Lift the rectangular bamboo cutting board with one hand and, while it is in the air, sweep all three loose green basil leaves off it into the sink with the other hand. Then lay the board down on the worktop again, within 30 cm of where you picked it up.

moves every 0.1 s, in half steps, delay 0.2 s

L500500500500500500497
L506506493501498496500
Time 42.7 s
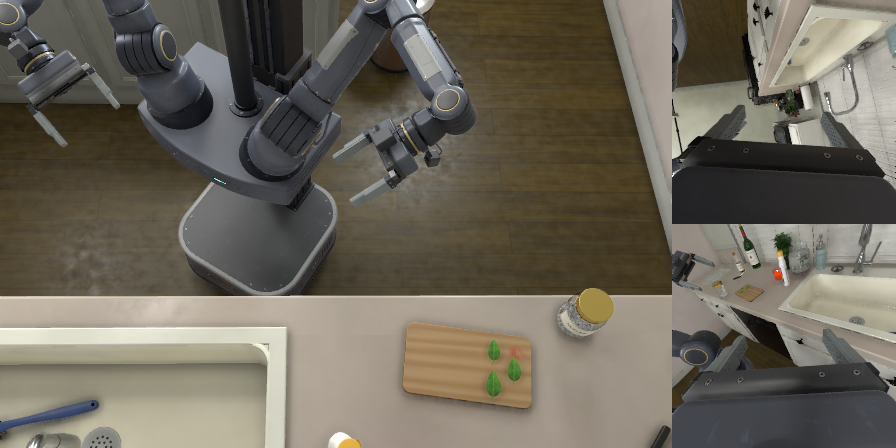C565 R392745414563543435423517438110e375709527 L511746388419546463525471408110e533727483

L517518479502494492490
L534536461503490486500
L552552444503484478491
R498500500 L562562434504482472500
L565564433504480472491e501476449
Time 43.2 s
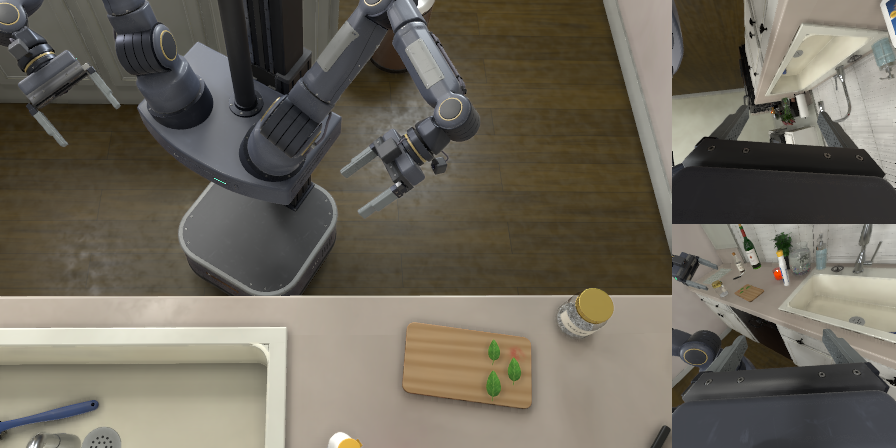C565 R392745414562543435423517438110e375709527 L518754380427555459529470409091e533724477

L565564431504480472500e502478445
L567562431504480472490e499476440
L567560433504480472500e498476436
L569560432504480472490e497480432
L571560432505480470500
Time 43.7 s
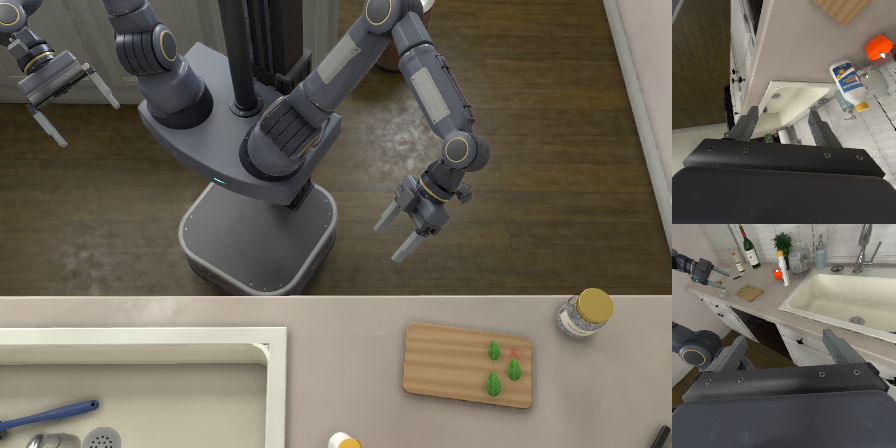C565 R392745414562543435423517438110e375709527 L536771361452572451537466413072e533717461

L573558431503480470490
L571556434503480470500
L573556435505478470490
L573554435505478470500
L573552435503478470491
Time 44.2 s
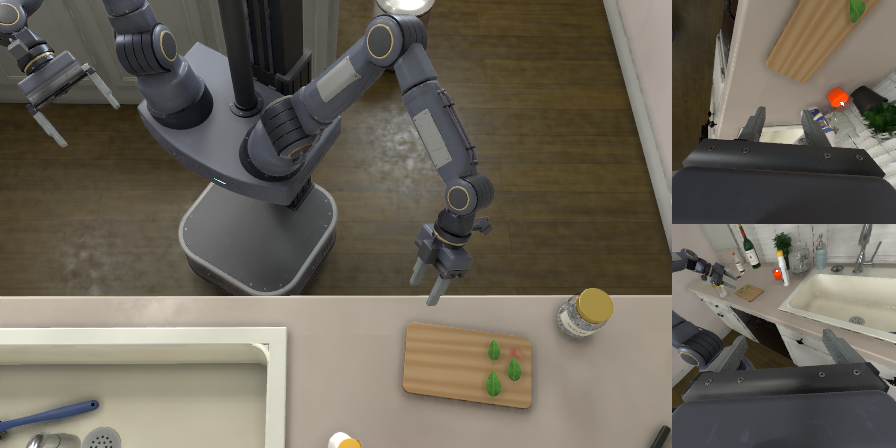C565 R392745414562543435423517438110e375709527 L556787343482584449542459419042e534716441

L573550435503478468500
L572550437505476468492
L567548441505478470500e522538433
L562550445503480470500e528548439
L547552455501484478500e530550451
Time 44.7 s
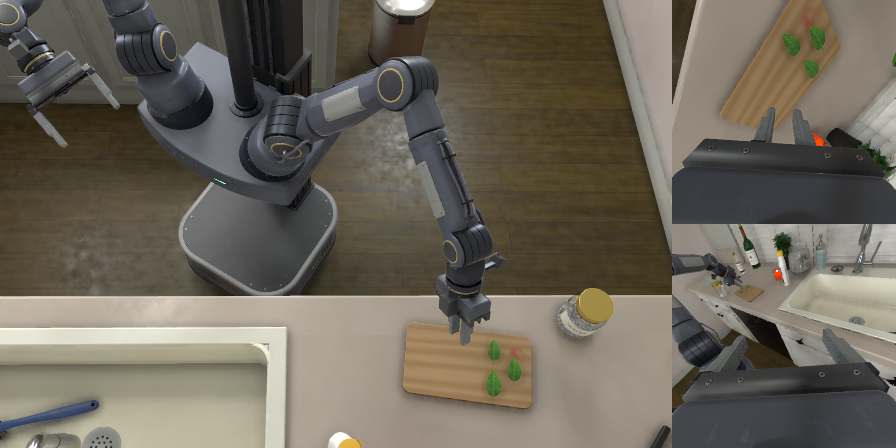C565 R392745414562543435423517438110e375709527 L577803324518586453545450426025e540724422

L524548475501492488500e527542471
L508534492e519528488
hold
L498500502
hold
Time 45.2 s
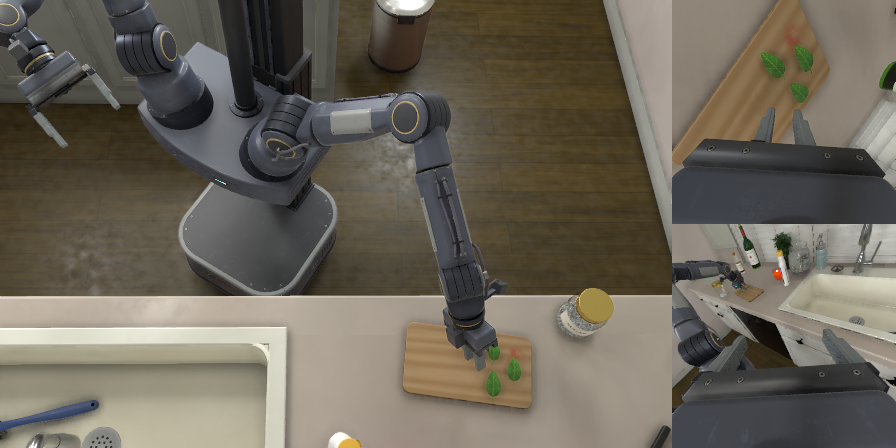C565 R392745414562543435423517438110e375709527 L582812319528585455544447428025e545733415

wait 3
L499496504
hold
L499496504
hold
hold
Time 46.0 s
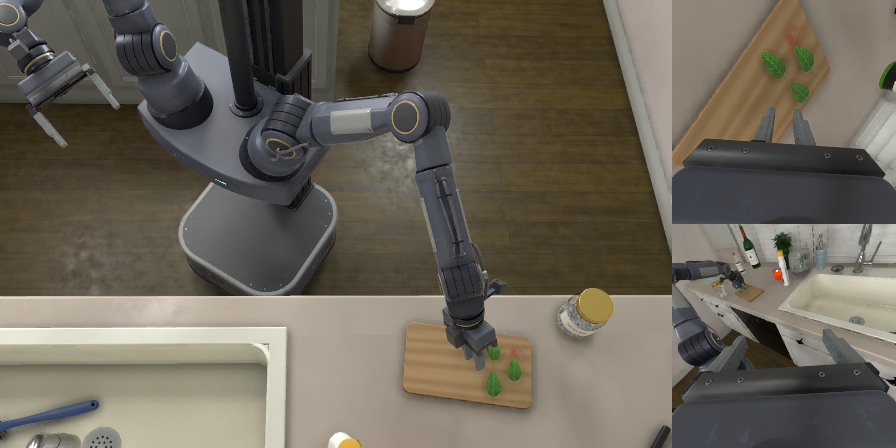C565 R392745414562543435423517438110e375709527 L582812319528585455544447428025e545732416

L503510505e510510502
L505522505e518520504
L503522503e514518501
L500516502
L500510502
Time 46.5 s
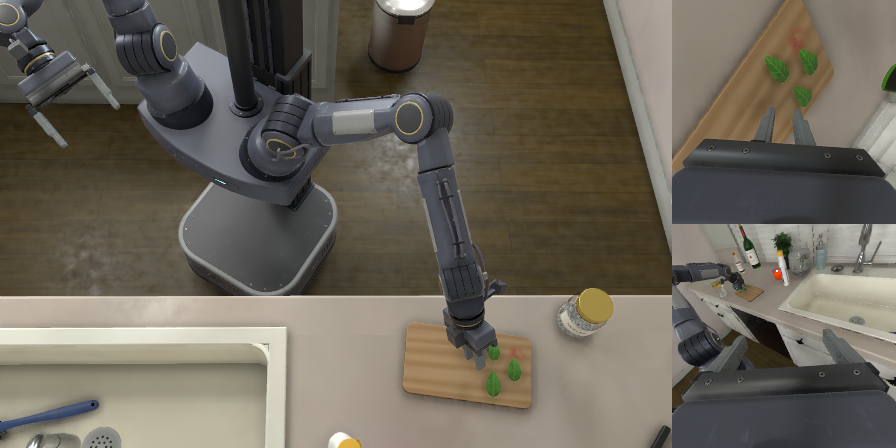C565 R392745414562543435423517438110e375709527 L583815320528585455544447428025e548735416

L500508502
L499504504
L497504505
L499502506
L498500510
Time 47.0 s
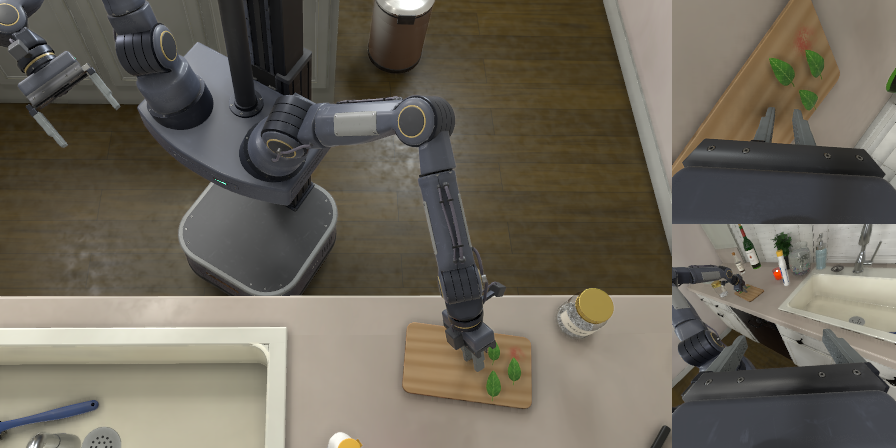C565 R392745414562543435423517438110e375709527 L583818320528585455544447428025e548736416

L499500514
L500502518
L499502522
L500502527
L501502531
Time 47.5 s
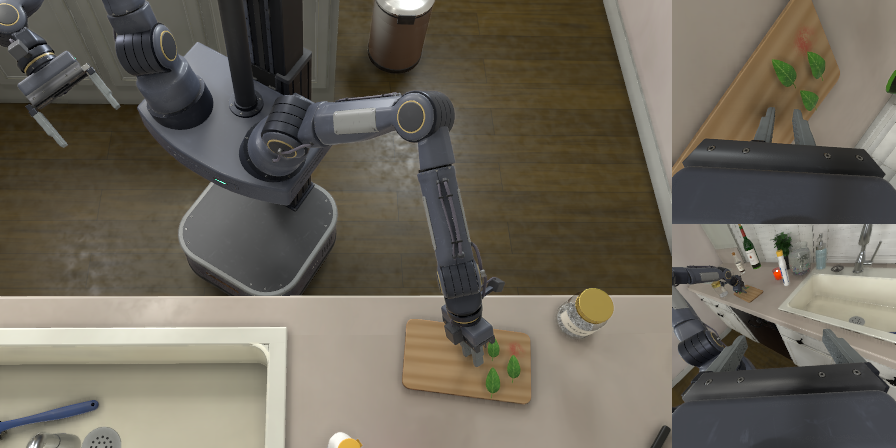C565 R392745414562543435423517438110e375709527 L583818323528585455544447428025e548734418

L500502537
L499502541
L500502545
L499502547
L500502551
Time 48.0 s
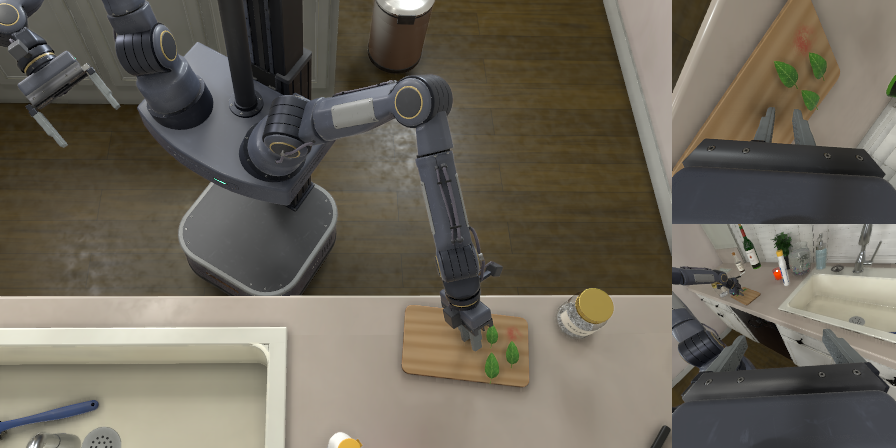C565 R392745414562543435423517438110e375709527 L583818334528585454544447428025e546730424

L501502549
L500502545
L501502541
L500502537
L499502533
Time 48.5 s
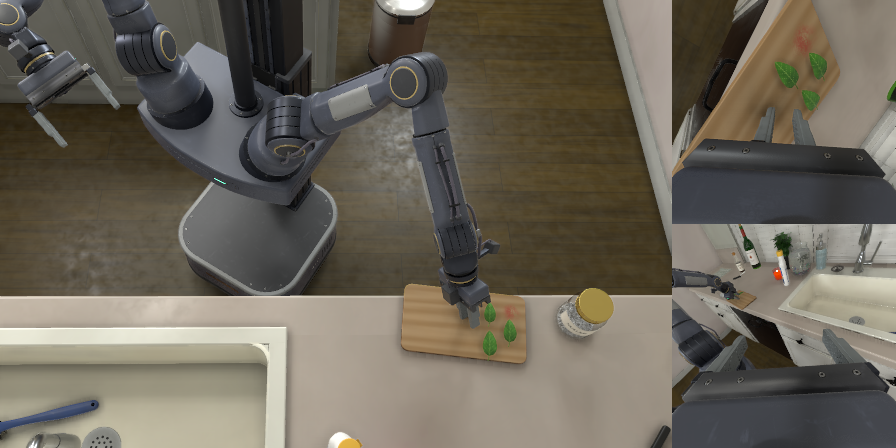C565 R392745414562543435423517438110e375709527 L583818345528585454544447428025e543725432

L499502531
L500502525
L501502521
L501502515
L500502510
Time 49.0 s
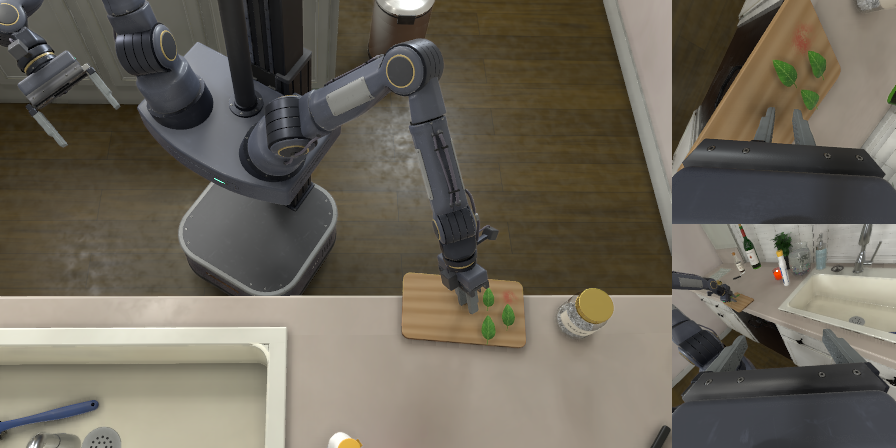C565 R392745414562543435423517438110e375709527 L583818352528585455544447428025e542722437

hold
hold
hold
hold
hold
